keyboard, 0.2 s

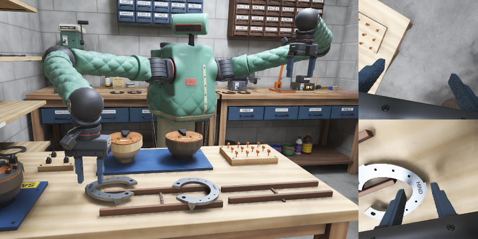R -238 332 650, 0 100 0, -100 0 -1, 43. L 496 57 1061, 0 100 0, 90 0 43, 110. Base. Camera 1198, 1 24 97, 100 -2 0

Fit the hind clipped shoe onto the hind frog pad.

R> f16 w1
